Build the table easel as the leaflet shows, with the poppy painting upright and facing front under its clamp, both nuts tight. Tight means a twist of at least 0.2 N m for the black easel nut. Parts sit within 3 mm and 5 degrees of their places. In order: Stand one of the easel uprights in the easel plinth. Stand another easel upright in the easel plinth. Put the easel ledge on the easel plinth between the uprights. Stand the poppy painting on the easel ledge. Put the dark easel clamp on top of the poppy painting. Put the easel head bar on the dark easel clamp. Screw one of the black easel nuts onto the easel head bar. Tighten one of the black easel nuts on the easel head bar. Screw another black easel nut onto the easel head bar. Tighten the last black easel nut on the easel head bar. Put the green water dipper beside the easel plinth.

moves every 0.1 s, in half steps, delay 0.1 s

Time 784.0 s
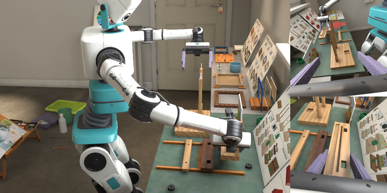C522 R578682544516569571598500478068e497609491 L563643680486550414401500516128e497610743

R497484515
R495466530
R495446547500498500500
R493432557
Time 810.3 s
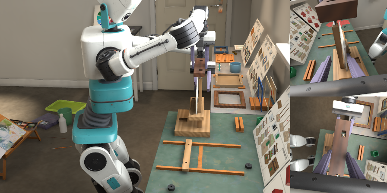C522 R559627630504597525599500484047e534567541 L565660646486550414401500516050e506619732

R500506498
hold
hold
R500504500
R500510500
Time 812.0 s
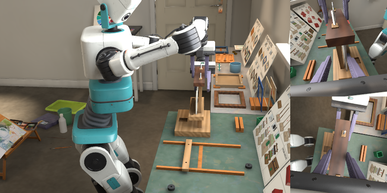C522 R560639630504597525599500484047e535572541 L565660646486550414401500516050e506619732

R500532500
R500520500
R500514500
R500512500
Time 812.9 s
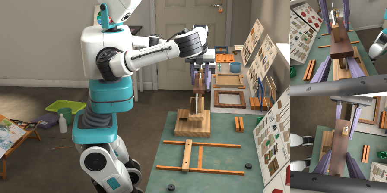C522 R560645630504597525599500484047e537575541 L565660646486550414401500516050e506619732

hold
hold
hold
hold
R500488500
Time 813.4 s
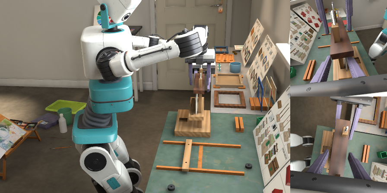C522 R560645630504597525599500484065e537575541 L565660646486550414401500516050e506619732

R500470500
R500444500e489472498
R500420498e485464499
R499424480500500500475e482470484
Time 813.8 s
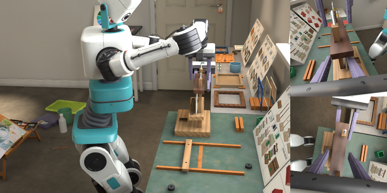C522 R560634630504597525599500484065e535570541 L565660646486550414401500516050e506619732

R499452445e477484454
R499482418
R497510404
R497528404
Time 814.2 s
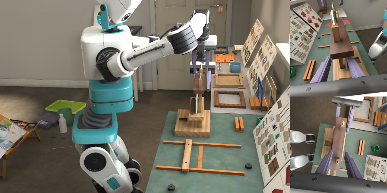C522 R559629614505597526599499484040e529570527 L565660646486550414401500516050e506619732

R493536405498502500500
R490542408496502501500
R485552413
R483562420e456534439
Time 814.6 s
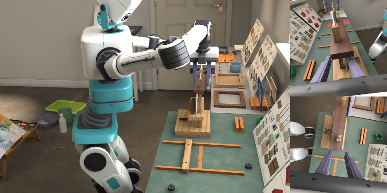C522 R557638594505597524599500483040e520578510 L565660646486550414401500516050e506619732

R478566427
R472572437
R469578442
R470580445498502500500
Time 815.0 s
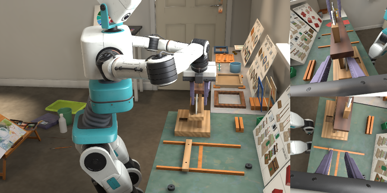C522 R551654579504597524599500483040e509586498 L565660646486550414401500516050e506619732

R469580448
R467580448498500500500
R468580446498500500500
R469578448
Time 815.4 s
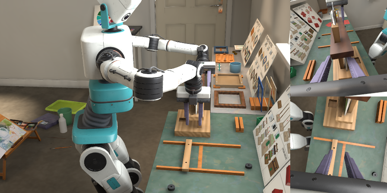C522 R544672568504597523598500483040e499595491 L565660646486550414401500516050e506619732

R470576452498500500500
R476564459498500500500
R482546469
R489526482
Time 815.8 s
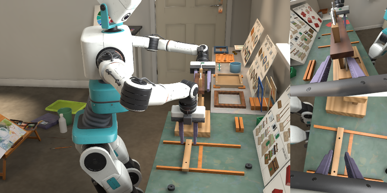C522 R539685559504597523598500483040e490599488 L565660646486550414401500516050e506619732

hold
hold
R500500500
R500500500
R500510500
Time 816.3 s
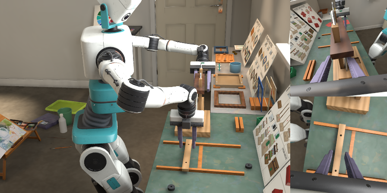C522 R538687558504597522598500483040e489599487 L565660646486550414401500516050e506619732

R500530500
R500544500e522502507
R500546500500502500500
R502532500500502500500
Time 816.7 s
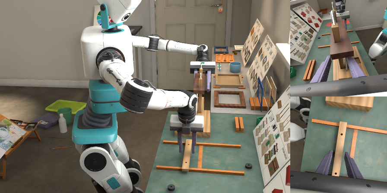C522 R538695558504597522598500482040e493600489 L565660646486550414401500516050e506619732

R498516500
hold
hold
R500498500500500500460
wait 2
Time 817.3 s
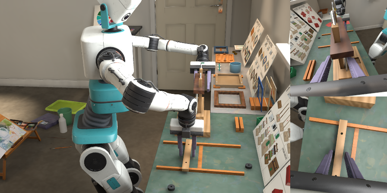C522 R538697558504597522598500482040e493600489 L565660646486550414401500516050e506619732

hold
hold
hold
R500492500
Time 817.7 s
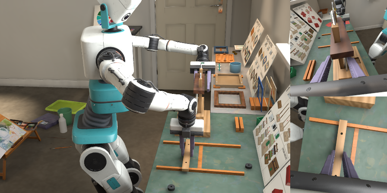C522 R538697558504597522598500482025e493600489 L565660646486550414401500516050e506619732

R500474500
R500456500
R500446500
R500446500
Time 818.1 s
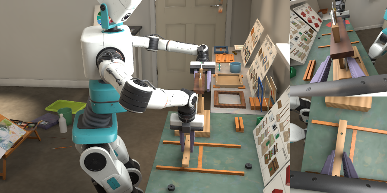C522 R538688558504597522598500482025e490599488 L565660646486550414401500516050e506619732

R500456500
R500472500
hold
hold
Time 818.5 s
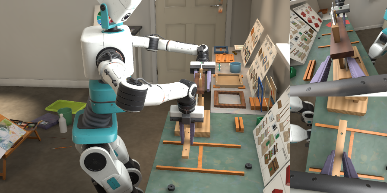C522 R538682558504597522598500482025e488598487 L565660646486550414401500516050e506619732

hold
R500486516
R499468537
R500452558
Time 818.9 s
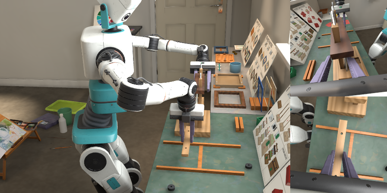C522 R538678562504597522598500482025e491597488 L565660645486550414401500516050e506619732

R499442570e560472529
R497434579500498500500e569460537
R497432581
R496432583
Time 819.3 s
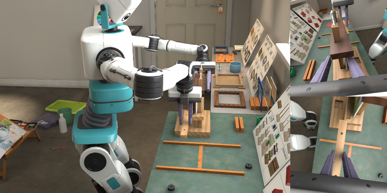C522 R538665578504598521598500482025e505590495 L565660646486550415401500516050e506619732

R498430583
R498430583
R498432583
R498432583
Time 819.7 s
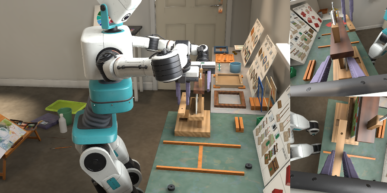C522 R537649596504598521598500482025e519580508 L565660646486550415401500516050e506619732

R499432581502498500500e540448571
R507432579e532448571
R520430575
R537432569
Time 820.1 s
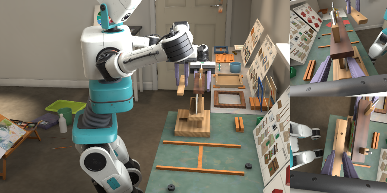C522 R539634614504598522599500483025e527569524 L565660646486550414401500516050e506619732

R554434563
R568438551
R576446543
R570464534
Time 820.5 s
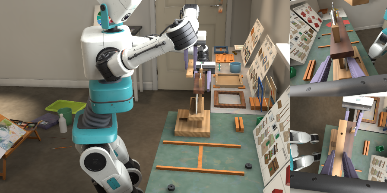C522 R553621625503598522599501483025e532565539 L565660646486550415401500516050e506619732

R558484527500498498500
R537510516
R516528506
R504522501
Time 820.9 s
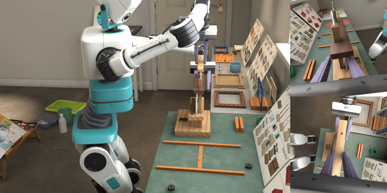C522 R561622630503598522599500484025e534566545 L565660646486550414401500516050e506619732

hold
hold
R498504500
R498508500
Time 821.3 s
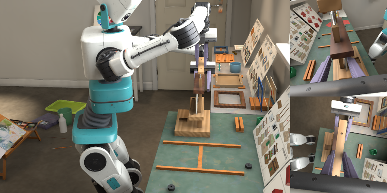C522 R561623630504598522599500484025e534567544 L565660646486550414401500516050e506619732

R500512498e499498496
R500514498
R500514500
R500514500
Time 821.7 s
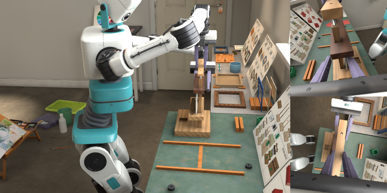C522 R561626629504598522599500484025e534567544 L565660646486550414401500516050e506619732

R500508500
hold
hold
R500508500
R500518500
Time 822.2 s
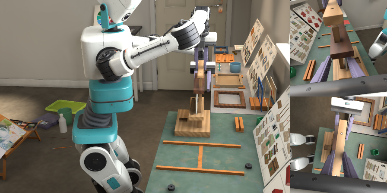C522 R561627629504598522599500484025e535568544 L565660646486550414401500516050e506619732

R500522500
R500520500
hold
R500504500
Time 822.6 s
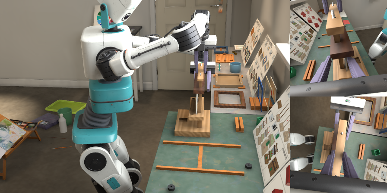C522 R561631629504597522599500484025e535569543 L565660646486550414401500516050e506619732

hold
hold
R500504500500500500521
hold
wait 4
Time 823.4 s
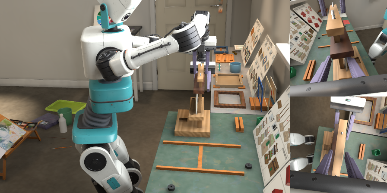C522 R561632629504597522599500484046e535570543 L565660646486550414401500516050e506619732

R500486500 L497500503
R500466500 L489500507
R494452483500494500500 L487500522
R482450453498484499500 L495498540
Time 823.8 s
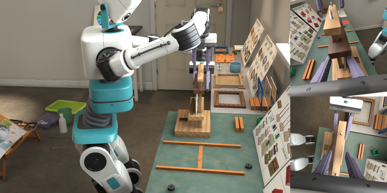C522 R560625628503597522599500486046e534568542 L564660648486550415401500516050e504619734

R474462426497474497500 L503494553
R468478409497466497500 L504492559
R466494401495462497500e466512418 L504488561
R465506399496462499500e462518419 L503478561
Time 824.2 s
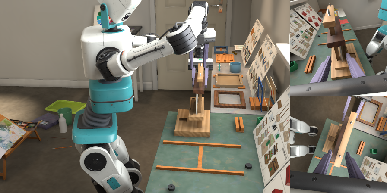C522 R554620610502598521599496509046e528568526 L564658660486550414401500516050e501618737

R464518402496464499500 L500468558
R467532405495464497500 L498462552
R468546409493462498500 L495460547
R469558413493462498500 L495456547e491470514
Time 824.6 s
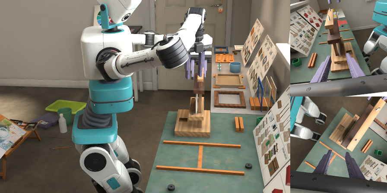C522 R546626589499598518593494537046e519576509 L564651672486550414401500516050e499614741

R471562414493464498500 L496458542e493472512
R471562416495464497500 L496466536
R472562418495462497500 L497478523
R472562418495462497500 L498490511
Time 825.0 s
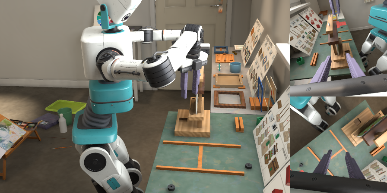C522 R540640571497599514579493561046e506587496 L563643680486550414401500516050e497610743

R472560418495464497500
R472560420495464497500
R472560420493464498500
R472560420493462498500
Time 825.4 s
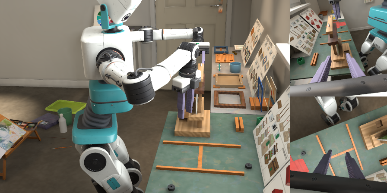C522 R534653553497599510559494581046e490595488 L563643680486550414401500516050e497610743

R473560422495462497500
R475560422495464497500
R474560420495464497500
R472560418495462495500
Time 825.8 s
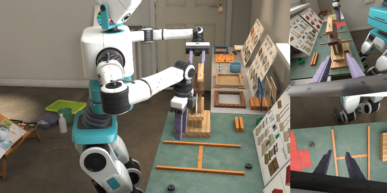C522 R528667536497600506534495594046e472600484 L563643680486550414401500516050e497610743

R472562418495462495500e419512499
R472562418495464495500e425510504
R474560418495464497500e434510506
R475558422495466497500
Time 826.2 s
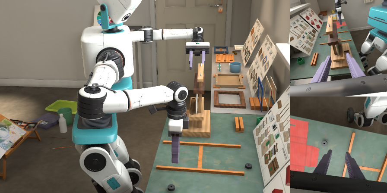C522 R522680518498600503506497600046e455602484 L563643680486550414401500516050e497609743

R478550433495472497500
R484536450495480497500
R491520471498488499500
R497508488
